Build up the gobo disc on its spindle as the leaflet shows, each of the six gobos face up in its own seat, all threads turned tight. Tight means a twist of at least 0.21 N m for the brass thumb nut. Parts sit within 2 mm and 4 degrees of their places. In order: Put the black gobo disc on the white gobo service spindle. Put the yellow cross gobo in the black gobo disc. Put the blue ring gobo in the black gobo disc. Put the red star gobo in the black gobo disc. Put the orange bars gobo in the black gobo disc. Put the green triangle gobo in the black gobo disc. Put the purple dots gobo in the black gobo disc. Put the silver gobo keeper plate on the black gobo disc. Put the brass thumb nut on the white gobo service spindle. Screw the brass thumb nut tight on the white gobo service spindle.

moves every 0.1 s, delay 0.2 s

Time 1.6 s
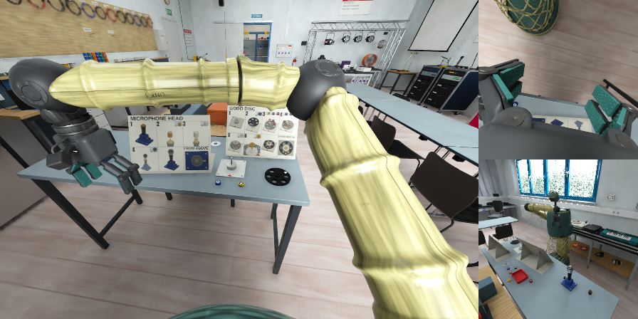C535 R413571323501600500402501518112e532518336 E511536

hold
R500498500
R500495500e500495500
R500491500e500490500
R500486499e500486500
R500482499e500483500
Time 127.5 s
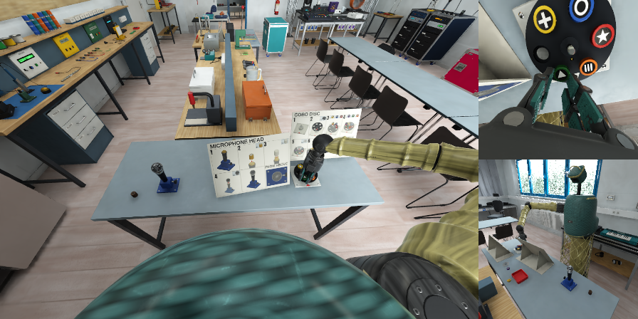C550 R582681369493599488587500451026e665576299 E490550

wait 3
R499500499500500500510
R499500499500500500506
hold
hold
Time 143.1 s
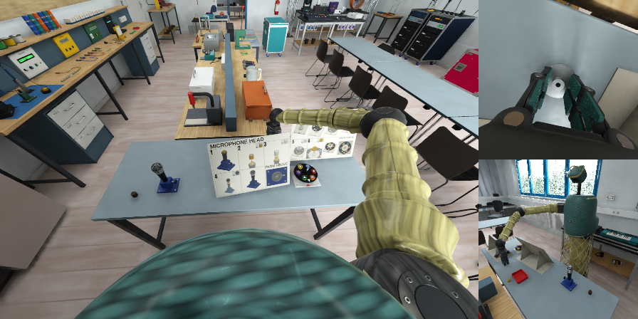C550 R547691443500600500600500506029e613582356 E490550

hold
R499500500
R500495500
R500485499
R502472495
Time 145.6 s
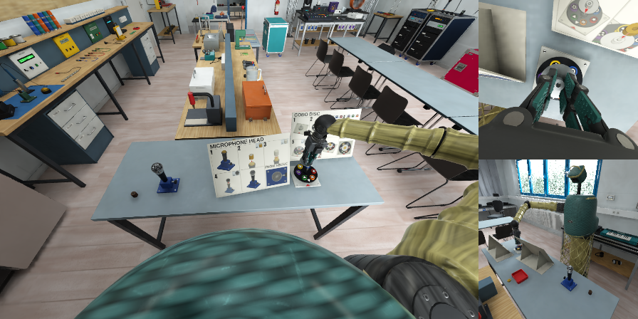C550 R587665387500600500600500508017e664571301 E490550

R504504491
R502502494
hold
hold
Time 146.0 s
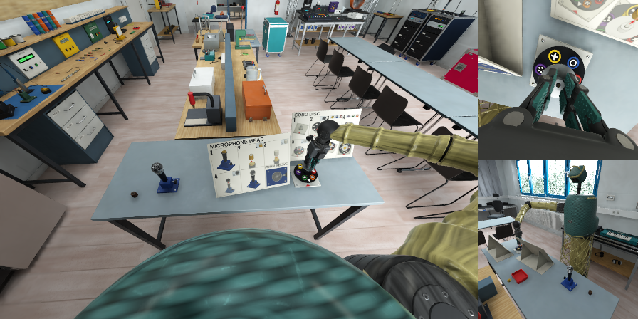C550 R589668383500600500600500508017e665572298 E490550

hold
hold
hold
R500504500
R500509501
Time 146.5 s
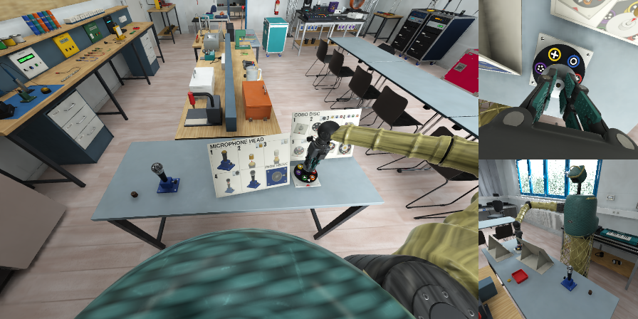C550 R589668382500600500600500508017e665572298 E490550

R500510500
R500508500
R499506500
R499505500
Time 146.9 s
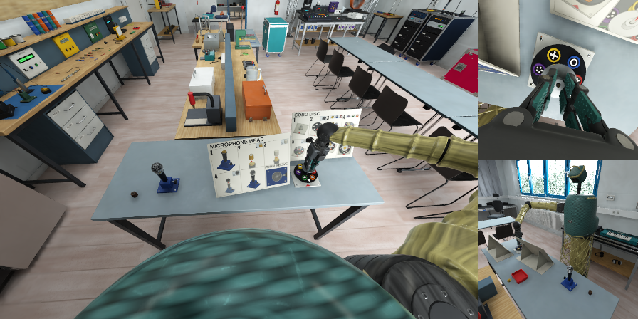C550 R589671383500600500600500508017e665572299 E490550

hold
hold
hold
R499503499
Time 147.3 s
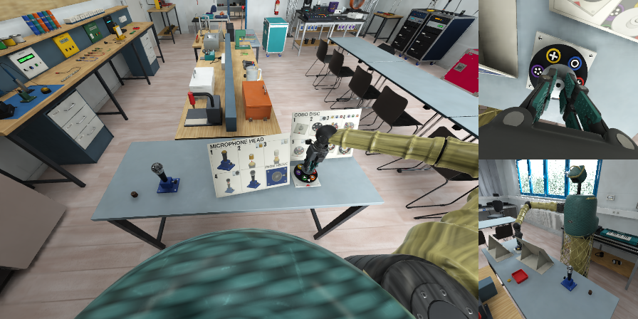C550 R589673383500600500600500508017e665572299 E490550

R499507500
R499508500
R500507500
R500507499
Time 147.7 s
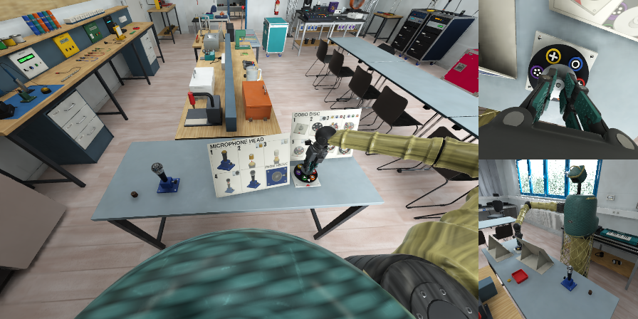C550 R589676383500600500600500508017e664573300 E490550

R500509499
R499507500
R499504500
R499502499
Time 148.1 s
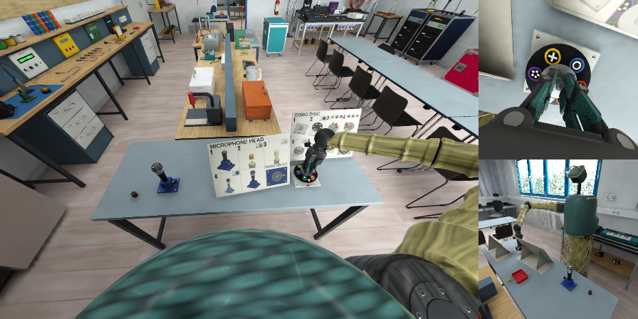C550 R589679383500600500600500508017e664573301 E490550

Re500503498
hold
hold
R500501500500500500511
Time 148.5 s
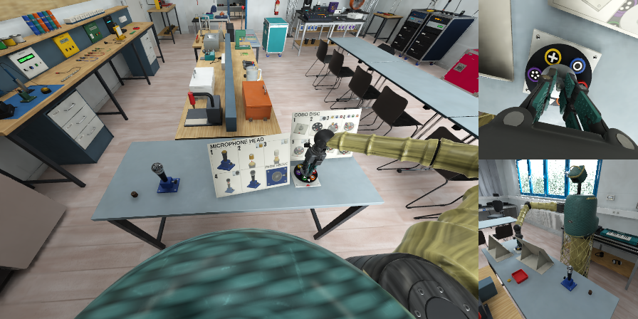C550 R589679383500600500600500508017e664574301 E490550

hold
hold
hold
R499497500
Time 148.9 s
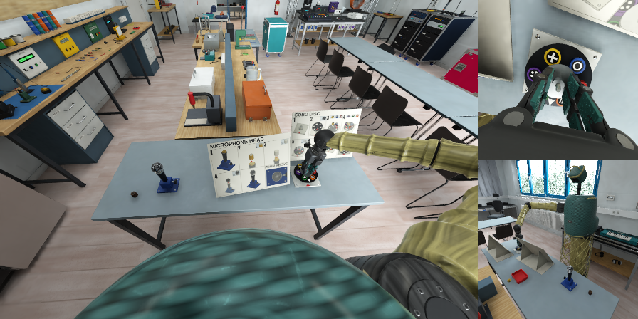C550 R589679383500600500600500508028e664574301 E490550

R499489499
R499481500500501500504
R499477502500503500500
R498476506500506500520
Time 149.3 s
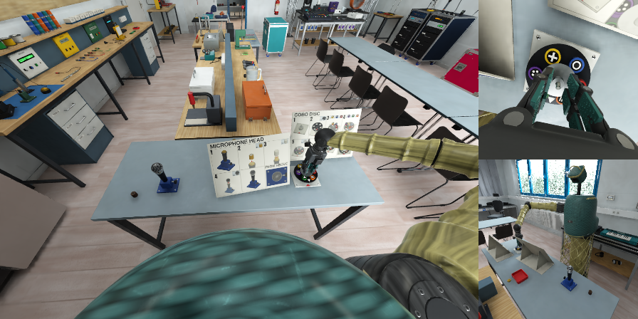C550 R589675383500600500600500508028e665573300 E490550

R495477518500511500500
R491477532500516500516
R487478542500517500500
R484479547499516499500e479493537
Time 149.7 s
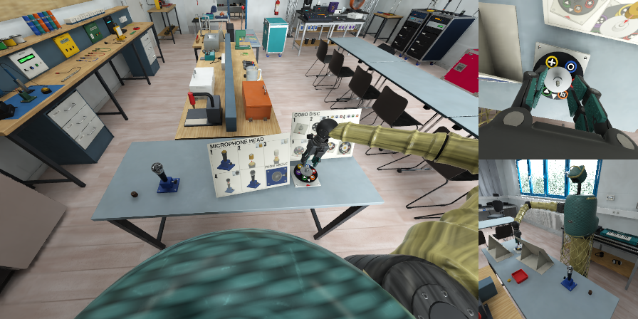C550 R587664393499600500599501489060e663570304 E490550

R480479547499516499500
R476480545500516500500
R471482542501515500500
R464485538501513500500
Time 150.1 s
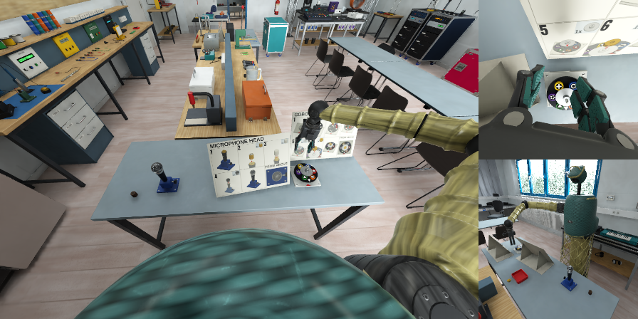C550 R578655413500600499594500465060e652566320 E490550

R456491531501509500500e466496539
R451498525501505500500e466499536
R449504518501500500500e466500533
R449508515501497500500e466504531
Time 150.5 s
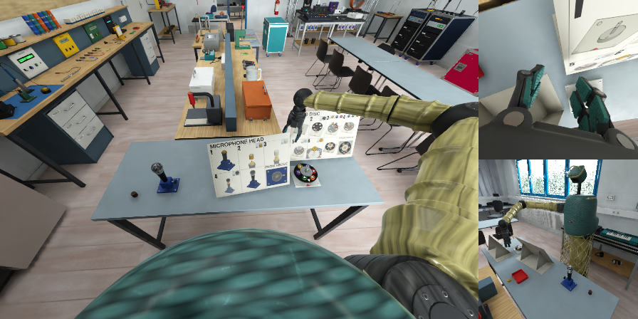C550 R559653426500600499589500454060e638564337 E490550

R449510514501494500500
R449513515501492500500
R450515517501491500500
R451515519501490500500
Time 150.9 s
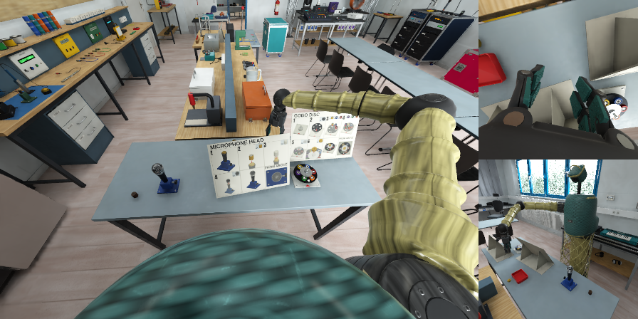C550 R540658432500600500592500462060e622567350 E490550

R452516521501489500500
R452516522501488500500
R452516522500488500500e453516522
R453516522501488500500
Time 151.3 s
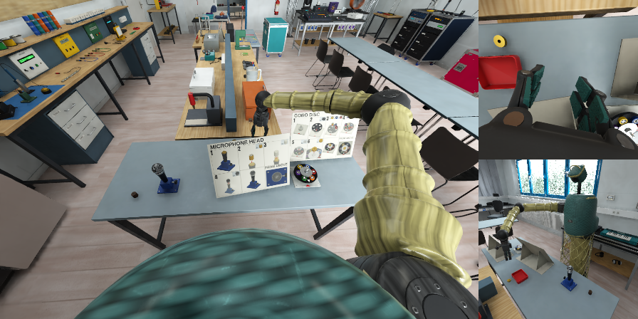C550 R519665441500600500597500477060e602571362 E490550

R453517521501488500500
R453515520501489500500
R455514518501490500500
R459513517501490500500
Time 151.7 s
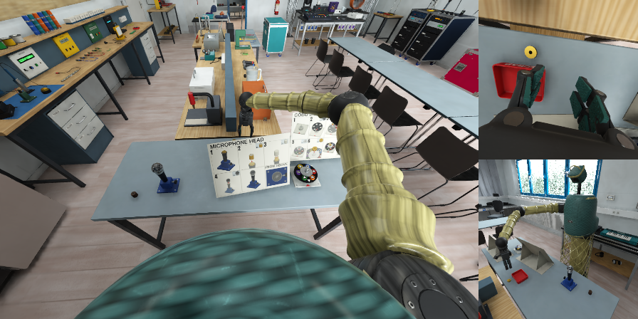C550 R498671450500600499600500494060e580577370 E490550

R470510513501492500500
R482507508501495500500
R492502504
R496501501
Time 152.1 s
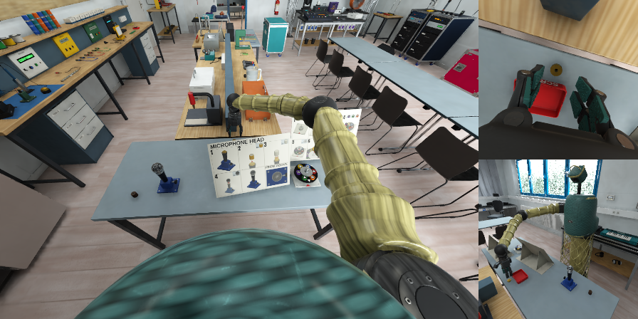C550 R485676456500600499600500505060e564582373 E490550

hold
hold
hold
R502499500
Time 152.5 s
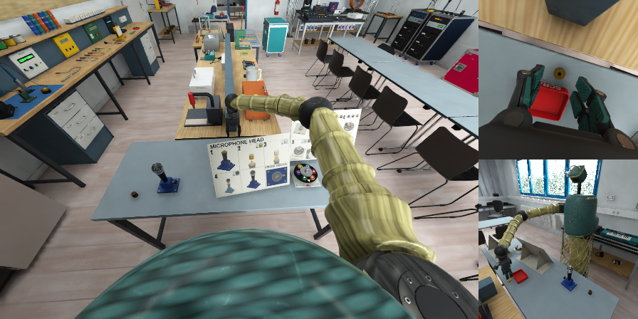C550 R484676456500600500600500506060e563582373 E490550

hold
hold
hold
hold
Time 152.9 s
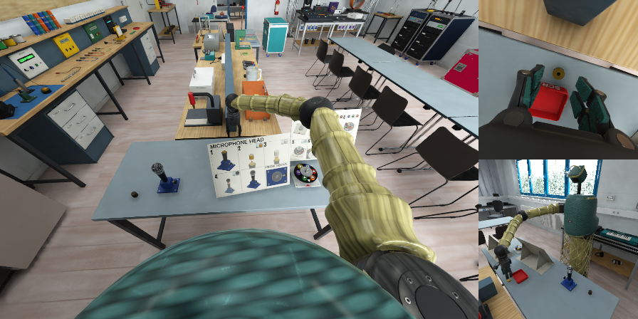C550 R484676456500600500600500506060e563582373 E490550

R500508499500500500490
R500518499500500500484
R500527500
R500530500
R500525499
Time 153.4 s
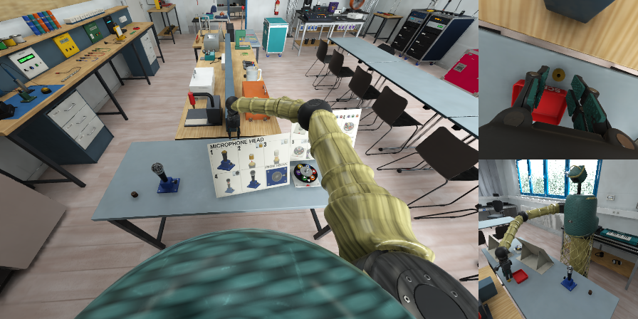C550 R484683456500600500600500506044e561586373 E490550

R500517499
R499507500
hold
R500500500
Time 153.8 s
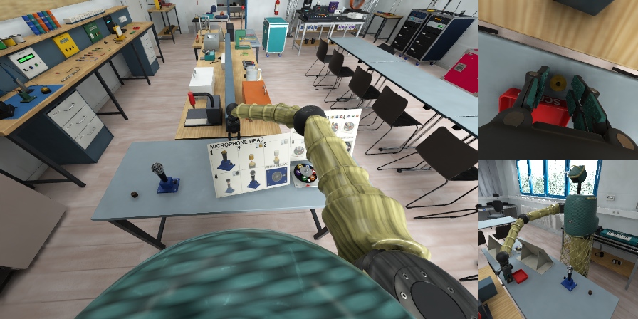C550 R484691456500600500600500506044e559591372 E490550

hold
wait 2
R500500500500500500460
R500500500500500500460
R500499499500500500460
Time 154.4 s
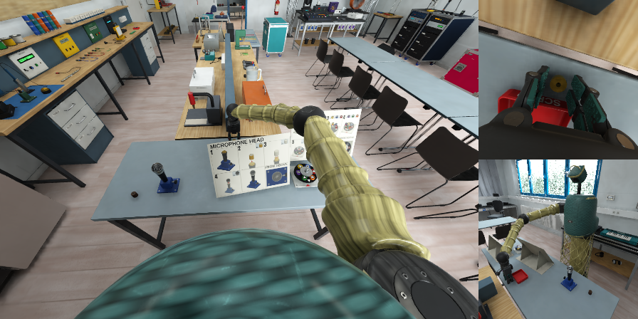C550 R484691456500600500600500506044e559591372 E490550

R499499499500500500470
R500498500
R500490500
R502479500501499500500
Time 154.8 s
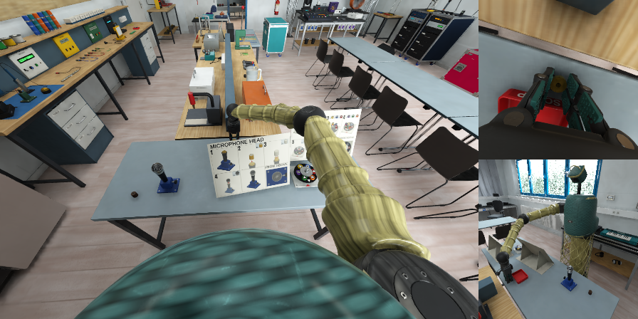C550 R484691456500600500600500506027e559591372 E490550

R509468499501496500500
R519461499500491500500
R528465498499486500500
R531472496499483500500
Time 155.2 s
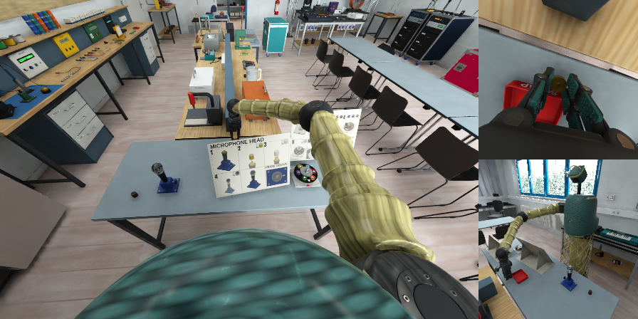C550 R489679456500600501599500512027e567583372 E490550

R532478493499481500500e534490494
R532481491499481500500
R532485489499482500500
R530486488499481500500
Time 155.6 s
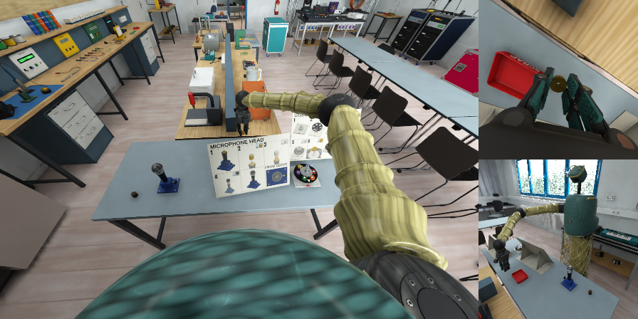C550 R504669453500600501591500542027e582577369 E490550

R529486487500481500500
R529487486500481500500
R528488485499482499500
R528488486499482499500
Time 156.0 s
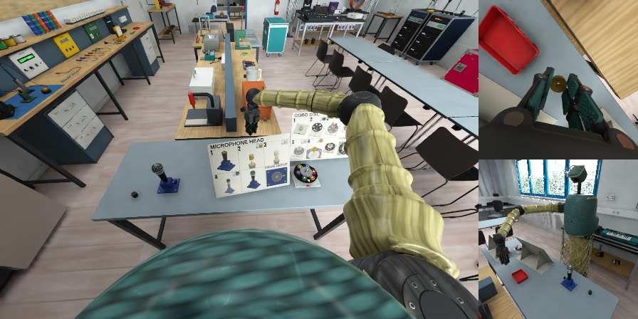C550 R515664448500600501578500563026e597573364 E490550

R528488486499481500500
R527488486499481500500
R528487486500481500500
R527488487500482500500
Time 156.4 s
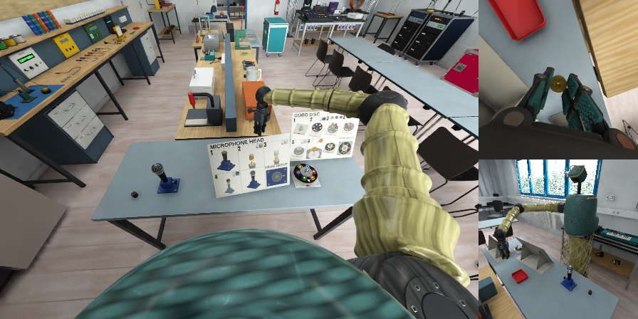C550 R528658442500600500557500582026e609570358 E490550

R527488487499482500500
R527488487499481499500e524497484
R528488487500481499500e526500482
R529489486500481500500e526499481
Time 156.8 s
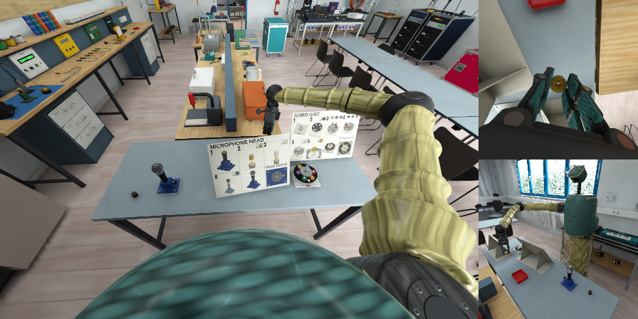C550 R541652435500600500528500596026e621567351 E490550

R529490486500481500500
R529491485499482500500
R529492484499482500500
R531494482500482500500
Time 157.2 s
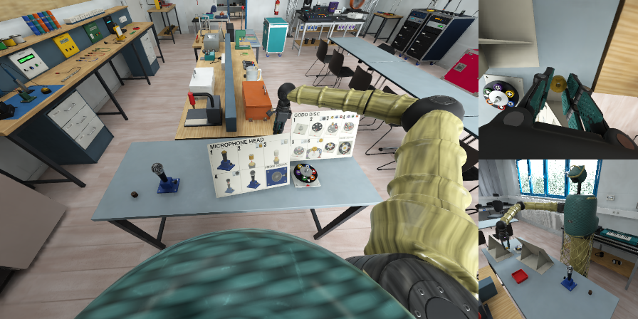C550 R554649429499600500500500600026e632566342 E490550

R533497478500481499500
R533499475499481499500
R532504470499482500500
R532509466499483500500
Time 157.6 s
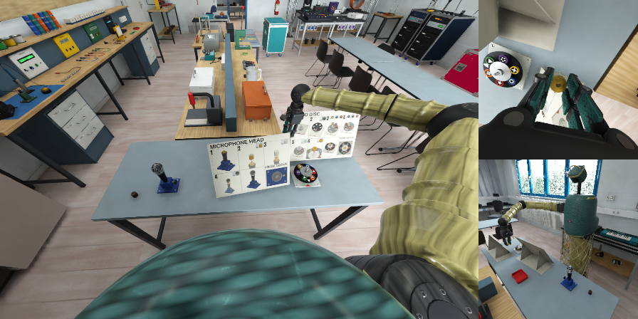C550 R569648420500600500472500596026e643566331 E490550

R530515461500484500500
R525520458500487500500e526513464
R520524457499490499500
R517524461499492499500
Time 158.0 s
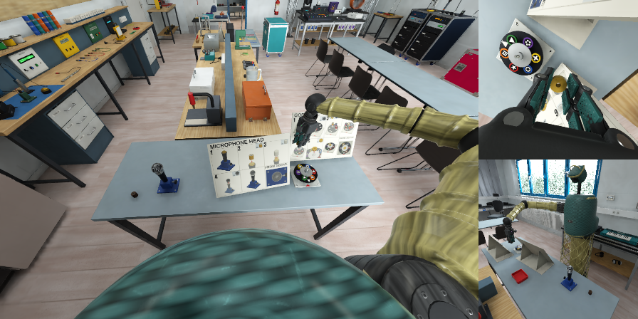C550 R581656402500600500451499587026e656569315 E490550

R513521467500493500500
R510518472500495500500
R508513478500496500500
R506510483499497500500
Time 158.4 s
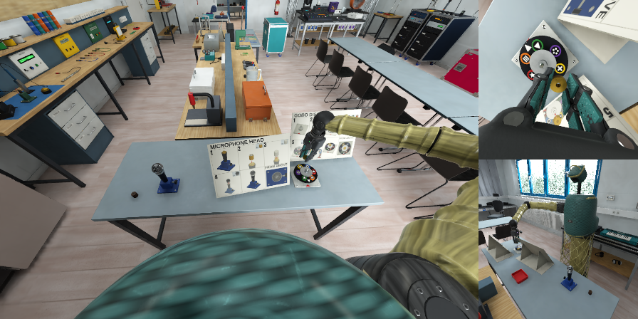C550 R586664390500600501444499583026e663573303 E490550

R504508488499498500500
R503506490
R502504492500499500500
R502503494
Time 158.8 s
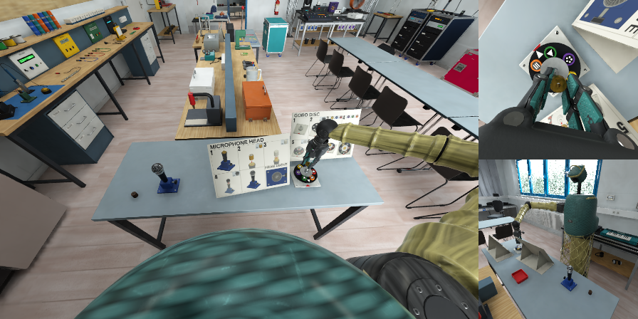C550 R589668384500600500441500581026e665574298 E490550

R501501496500499500500
hold
hold
hold
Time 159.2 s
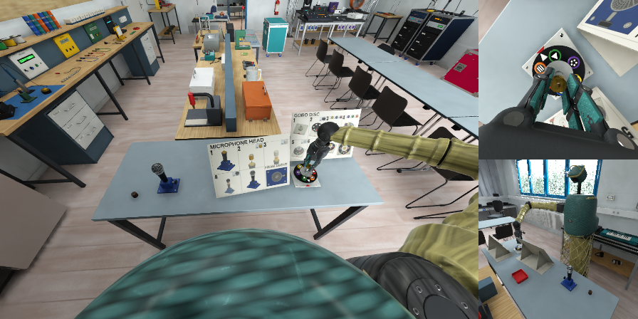C550 R589669382500600500440500580026e666574297 E490550

hold
R500504501
R500509502
R500509501
R499507500
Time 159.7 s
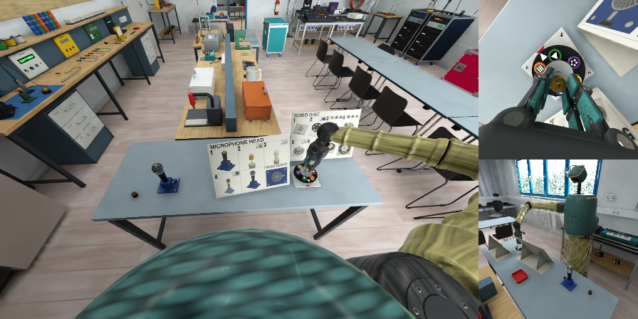C550 R589671383500600500440500580026e665574298 E490550

R499505500
R499505500
hold
hold
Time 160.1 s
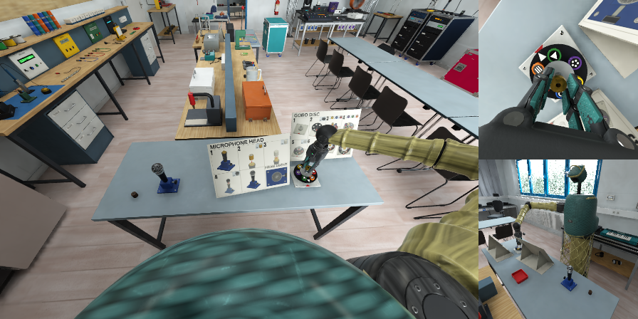C550 R589674383500600500440500580026e665574299 E490550

hold
R499501500
R499503501
R499504501
R499504501501502500500
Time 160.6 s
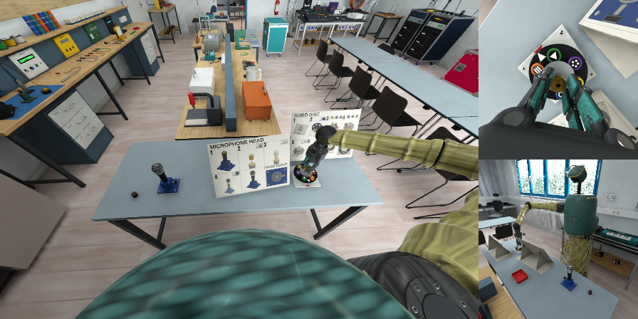C550 R589675383500600500440500580026e665575300 E490550

R499503501501510500500
R498503502501521500500
R498503502500535500500e500504500
R498503502500545501500
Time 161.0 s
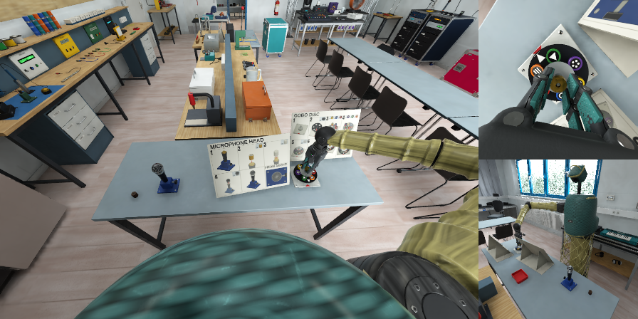C550 R589675383500600500453500588026e665575300 E490550

R498503502501549501500
R498503502501550500500
R498503502501550500500
R498503502501550500500
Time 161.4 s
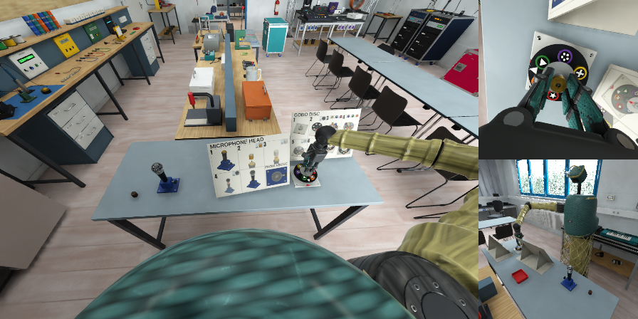C550 R589675383500600500512500599026e665575300 E490550

R498503502501550501500
R498503502501550501500e500503499
R499503502501550501500
R499503502500551501500
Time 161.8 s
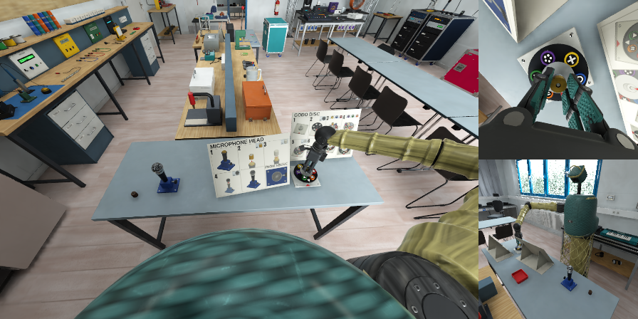C550 R589675383500600500582500557026e665575300 E490550

R499503502500551500500
R499503502501548500500
R499503502501540500500
R499503502501529500500
